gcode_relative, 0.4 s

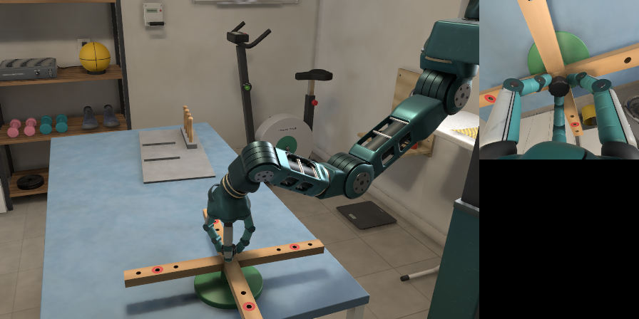R 176 578 101, -1 0 -100, -92 -39 1, 28, tips 0 -23 152, 20 11 152, -19 11 152. Base. Camera -493 1038 673, 74 -54 -40, -58 -81 2

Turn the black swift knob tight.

G91 G1 X-0.1 Y0.0 Z0.5 A-0.2 B-0.2 C-17.6 S30.5
M100 (thumb) 0.0 -13.6 5.2
M100 (index) 17.2 9.5 8.1
M100 (middle) -18.1 9.5 8.6
